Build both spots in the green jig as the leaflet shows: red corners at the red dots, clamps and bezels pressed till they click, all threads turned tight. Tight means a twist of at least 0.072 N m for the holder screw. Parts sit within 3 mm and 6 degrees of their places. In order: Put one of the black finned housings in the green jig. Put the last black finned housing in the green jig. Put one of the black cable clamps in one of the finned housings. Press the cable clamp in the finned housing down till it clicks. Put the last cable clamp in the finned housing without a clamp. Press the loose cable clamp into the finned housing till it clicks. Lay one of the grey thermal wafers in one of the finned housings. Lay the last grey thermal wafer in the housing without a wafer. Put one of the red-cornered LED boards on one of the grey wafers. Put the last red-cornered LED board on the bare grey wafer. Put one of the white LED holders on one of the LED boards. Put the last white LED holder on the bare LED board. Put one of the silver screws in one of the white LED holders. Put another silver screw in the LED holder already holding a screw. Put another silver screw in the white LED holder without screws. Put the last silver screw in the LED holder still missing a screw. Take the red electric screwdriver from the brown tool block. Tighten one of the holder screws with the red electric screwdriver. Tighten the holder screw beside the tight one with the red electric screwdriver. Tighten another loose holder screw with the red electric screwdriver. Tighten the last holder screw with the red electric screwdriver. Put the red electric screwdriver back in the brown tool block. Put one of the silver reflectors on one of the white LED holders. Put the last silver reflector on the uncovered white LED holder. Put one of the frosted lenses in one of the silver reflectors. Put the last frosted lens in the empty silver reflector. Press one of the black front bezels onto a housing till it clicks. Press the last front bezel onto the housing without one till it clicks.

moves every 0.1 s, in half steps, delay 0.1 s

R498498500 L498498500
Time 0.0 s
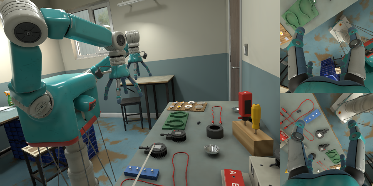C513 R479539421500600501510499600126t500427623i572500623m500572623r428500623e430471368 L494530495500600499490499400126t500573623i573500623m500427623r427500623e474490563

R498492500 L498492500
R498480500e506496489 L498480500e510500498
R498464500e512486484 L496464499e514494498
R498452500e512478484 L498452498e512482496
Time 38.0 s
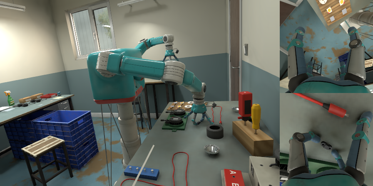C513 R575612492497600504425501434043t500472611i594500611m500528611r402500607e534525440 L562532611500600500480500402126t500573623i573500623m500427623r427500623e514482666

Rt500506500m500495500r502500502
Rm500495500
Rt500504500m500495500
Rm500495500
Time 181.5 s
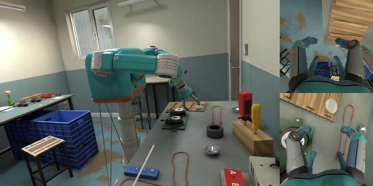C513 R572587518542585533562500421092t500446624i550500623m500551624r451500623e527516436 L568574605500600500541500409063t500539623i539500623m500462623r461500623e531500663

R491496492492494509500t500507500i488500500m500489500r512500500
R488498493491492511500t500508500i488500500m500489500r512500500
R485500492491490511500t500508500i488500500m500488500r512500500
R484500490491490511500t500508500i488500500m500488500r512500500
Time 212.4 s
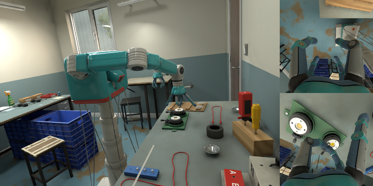C513 R548583498504600501437503422000t500494611i590500614m500506611r414500617e495502449 L533574615500600500541500409063t500539623i539500623m500462623r461500623e496500674

R435498444505572496500
R435502444503574497500
R437504444503574497500
R437506444503572497500t500502498m500496497
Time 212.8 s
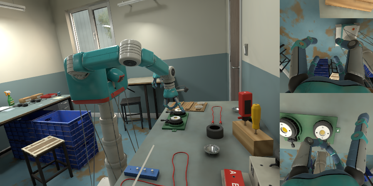C513 R537584487507600502409507459000t500494611i590500614m500506611r414500617e490497437 L533574615500600500541500409063t500539623i539500623m500462623r461500623e496500674

R437510442503572497500t500503498i499500500r501500500e463478446
R437512442503574497500i499500501m500495497r502500501
R439514443504574499500i498500501r503500502
R439518443506574498500i499500501r504500502
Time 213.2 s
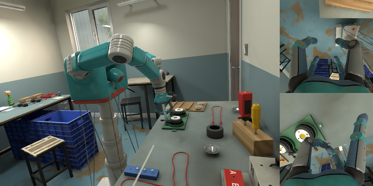C513 R523586474510600500401510512000t500494611i588500615m500506611r416500617e482493425 L533574615500600500541500409063t500539623i539500623m500462623r461500623e496500674

R439522443504572499500r504500502
R439524443504572499500i498500502m500495496
R439528443504574499500i499500501r502500501e453512455
R441532442504572499500
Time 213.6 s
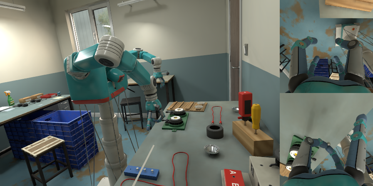C513 R511591462510599499422509562000t500494611i587500616m500506611r420500619e472495414 L533574615500600500541500409063t500539623i539500623m500462623r461500623e496500674

R447538447504566499500
R455544455504556499500m500496497
R472540469502538499500t500502499i501500499m500497498r498500499
R487532483500520500500i502500498r496500498
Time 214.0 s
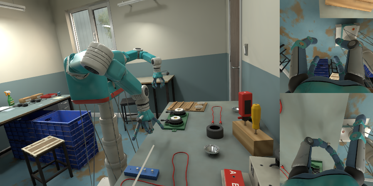C513 R499600450509600497461506592000t500494611i587500616m500506611r421500620e462500406 L533574615500600500541500409063t500539623i539500623m500462623r461500623e496500674

R496522495i503500498r495500497
R500514500i504500497r495500497
R500512500500500500500e507506504
R500510500e507502504
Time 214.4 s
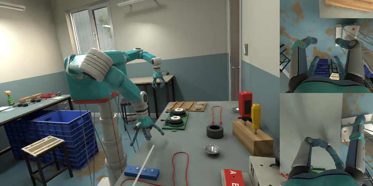C513 R498606448509600497469506595000t500494611i587500616m500506611r416500618e461505405 L533574615500600500541500409063t500539623i539500623m500462623r461500623e496500674

hold
Rm500498499
R498500501t500501500i501500499m500499500
Rt500499500i501500500m500501500
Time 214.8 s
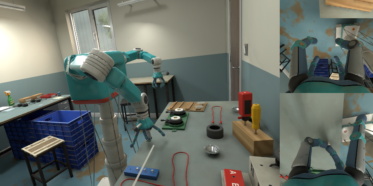C513 R498607448509600497469506595000t500494611i588500616m500506611r415500617e462505405 L533574615500600500541500409063t500539623i539500623m500462623r461500623e496500674

Rt500497500m500502500
Rt500496500i501500499m500504500
Rt500490500i504500497m500510500r496500497
Ri506500495r493500495
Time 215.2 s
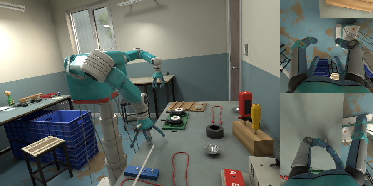C513 R498607448509600497469506595004t500491611i587500616m500508611r415500617e462505406 L533574615500600500541500409063t500539623i539500623m500462623r461500623e496500674

Ri507500495r492500494
Ri506500495r494500495
Rr495500496
R500494500
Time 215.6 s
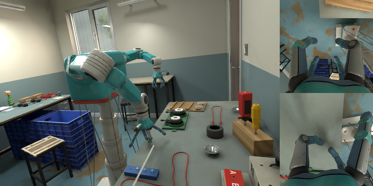C513 R498607448509600497469506595019t500484611i594500610m500516611r407500611e462505406 L533574615500600500541500409063t500539623i539500623m500462623r461500623e496500674

R501480502i501500499
R501466504r499500499
R508462506
R514466506
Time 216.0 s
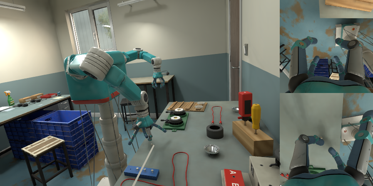C513 R498604448509600497469506595020t500483611i596500609m500517611r404500609e461503405 L533574615500600500541500409063t500539623i539500623m500462623r461500623e496500674

R510478505
hold
hold
hold
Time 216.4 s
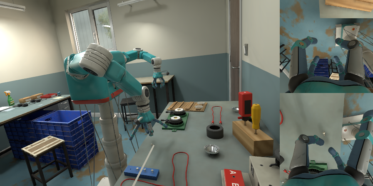C513 R500599449509600497469506595020t500483611i596500609m500517611r404500608e462500406 L533574615500600500541500409063t500539623i539500623m500462623r461500623e496500674

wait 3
R500498500500496500500
R500498500500490500500
R499498498500480500500
R499498498501466502500e500492500
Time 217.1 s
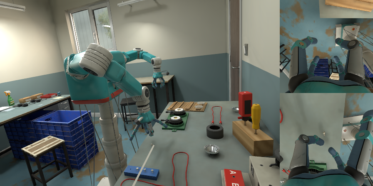C513 R501600449509600497466506594020t500483611i596500609m500517611r404500608e462500406 L533574615500600500541500409063t500539623i539500623m500462623r461500623e496500674

R499498498501452502500
R499498498501438502500e503484503
R499496496501432502500
R499494496501430502500
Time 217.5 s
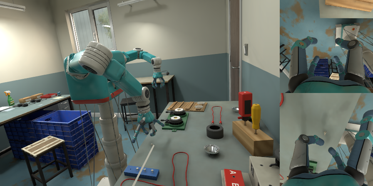C513 R501600449509600500436505577020t500483611i596500609m500517611r404500608e462498406 L533574615500600500541500409063t500539623i539500623m500462623r461500623e496500674

R499494496501428502500
R499494496499428502500e509484508
R501492498499428502500
R501492498501428502500
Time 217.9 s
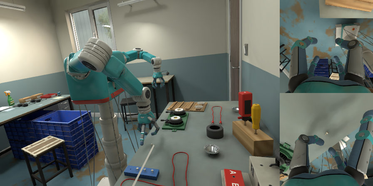C513 R501599448506600504404505527020t500483611i596500609m500517611r404500608e463494407 L533574615500600500541500409063t500539623i539500623m500462623r461500623e496500674

R499494496499428502500
R499492496498428501500
R499492498498428501500e506490507
R499492496499428502500e506488507
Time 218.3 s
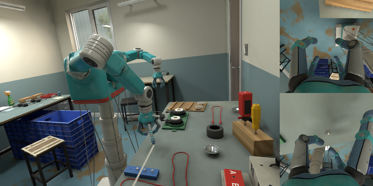C513 R501598447503600506402504480020t500483611i596500609m500517611r404500608e463493407 L533574615500600500541500409063t500539623i539500623m500462623r461500623e496500674

R499490498501428502500e506490507
R499490498500428500500
R501492498498428501500
R501492498498428501500
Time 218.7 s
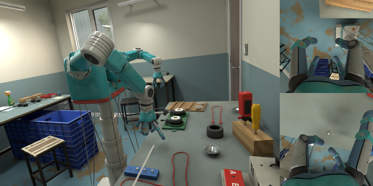C513 R501596447500600505431503428020t500483611i596500609m500517611r404500608e464491409 L533574615500600500541500409063t500539623i539500623m500462623r461500623e496500674

R499492498500428500500
R499492496500428500500
R499492496498428499500e506492507
R499492498498428499500
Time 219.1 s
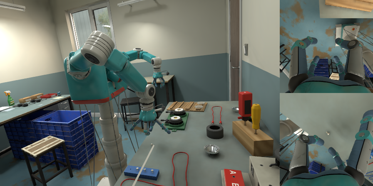C513 R501595446498600504471503404020t500483611i596500609m500517611r404500608e464490409 L533574615500600500541500409063t500539623i539500623m500462623r461500623e496500674

R499494498500428500500
R499496496500430500500
R499498496499428498500
R499500498499428498500
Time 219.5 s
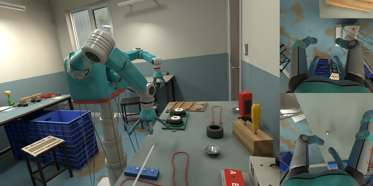C513 R501595445498600501524502403020t500483611i596500609m500517611r404500608e465489409 L533574615500600500541500409063t500539623i539500623m500462623r461500623e496500674

R499502498500430500500e506498505
R499506498502428499500
R501510496502428499500
R499518496499432498500
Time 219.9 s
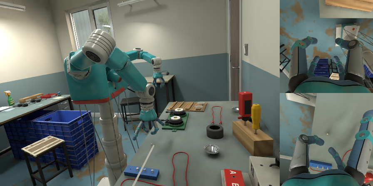C513 R501596445499600500575501434020t500483611i596500609m500517611r404500608e465490410 L533574615500600500541500409063t500539623i539500623m500462623r461500623e496500674

R499530498499440498500
R499538498500454500500
R499536498500472500500
R498528499502486499500
